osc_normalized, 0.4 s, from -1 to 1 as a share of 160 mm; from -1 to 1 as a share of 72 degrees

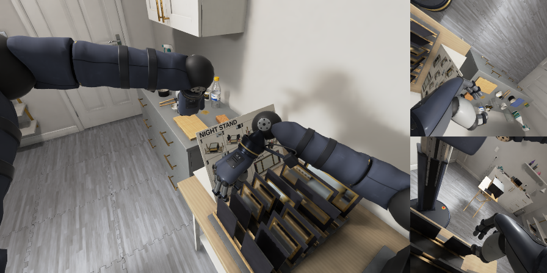R 459 6 220, 0 0 -100, -65 76 0, 17, tips 15 31 124, 24 63 125, 6 63 125, -10 40 66, -22 39 60. L 660 197 414, 89 44 -14, 12 6 99, 36, tips 15 -21 124, 24 -73 125, 7 -72 125, -10 -40 66, -21 -39 59. Base. Head 11 39. Camera 135 17 683, 77 15 -62, 19 -98 0

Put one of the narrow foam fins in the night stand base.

[0.001, 0.003, -0.192, 0.002, -0.002, 0.007, 0.64, 0.000, 0.000, 0.000, 0.000, 0.000, 0.000, 0.000, 0.000, 0.000, 0.000, 0.000, 0.000, 0.000, 0.000, 0.000, 0.000, 0.000, 0.000, 0.000, 0.000, 0.000, 0.25, 0.000, 0.000, 0.000, 0.000, 0.000, 0.000, 0.000, 0.000, 0.000, 0.000, 0.000, 0.000, 0.000, 0.000, 0.000, 0.000, 0.000, 0.000, 0.000, 0.000]
